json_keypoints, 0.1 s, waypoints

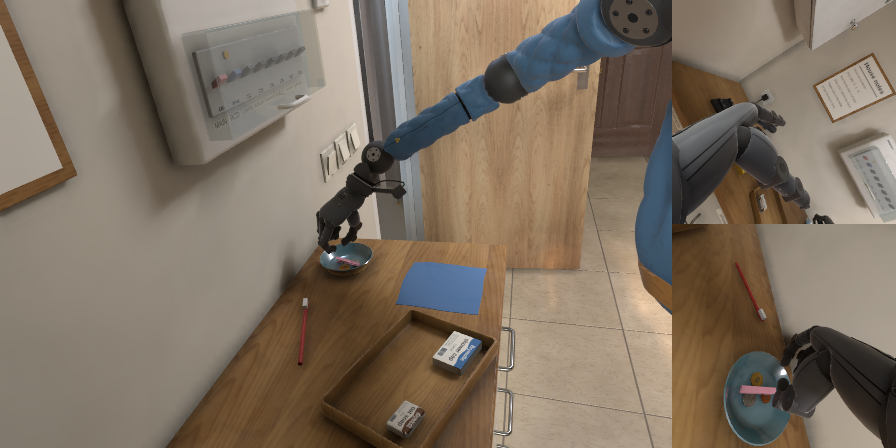R 331 -703 935, 11 -19 -98, 99 12 9, 8, tips 17 29 108, 25 64 109, 6 43 75, -13 40 66. L 425 47 1152, 1 -99 11, -99 1 13, 96, tips 17 13 122, 29 -106 124, 6 -107 125, -18 -107 121. Camera 642 152 1436, -31 -84 -44, -90 41 -15
{"right": {"points": [317.4, -680.3, 1051.9, 317.1, -704.4, 933.5, 344.6, -701.0, 936.1], "thumb": [17.5, 29.2, 107.8], "index": [25.5, 63.6, 109.5], "middle": [5.6, 43.3, 74.9], "ring": [-13.1, 40.4, 66.2]}, "left": {"points": [423.9, 166.4, 1138.9, 367.5, 47.5, 1160.2, 482.4, 46.7, 1144.7], "thumb": [16.8, 12.6, 122.0], "index": [29.1, -105.9, 123.5], "middle": [5.6, -106.9, 124.6], "ring": [-18.0, -107.0, 121.0]}}

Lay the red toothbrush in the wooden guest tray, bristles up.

{"right": {"points": [334.7, -674.3, 1063.2, 333.6, -688.3, 943.1, 363.1, -688.9, 946.5], "thumb": [17.5, 27.9, 107.9], "index": [26.2, 65.4, 109.5], "middle": [5.6, 43.3, 75.0], "ring": [-13.3, 40.7, 66.1]}, "left": {"points": [424.4, 166.8, 1138.7, 368.0, 48.0, 1160.0, 482.9, 47.2, 1144.5]}}
